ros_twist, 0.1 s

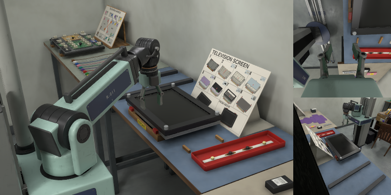R 447 232 1004, 0 0 -100, 100 0 0, 60. Base. Camera -118 -1017 1632, 37 84 -40, 90 -43 -6

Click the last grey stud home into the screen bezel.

finished: true
